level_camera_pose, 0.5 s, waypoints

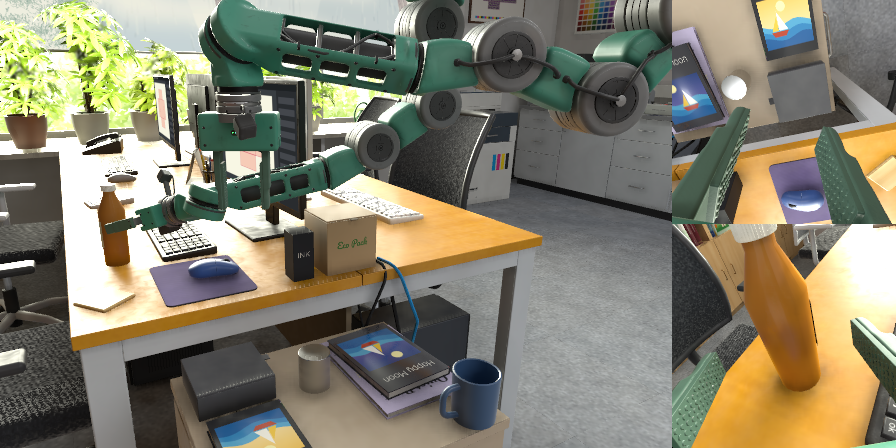R -471 336 1105, -85 31 42, 44 0 90, 104. L -138 198 733, 0 100 0, -100 0 -1, 52. Base. Camera 1193, 0 29 96, 100 0 0
R382584526415531542544500590104 L465549433500600500400500499052 B500500500

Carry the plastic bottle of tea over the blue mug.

R363591536415531542544500590084
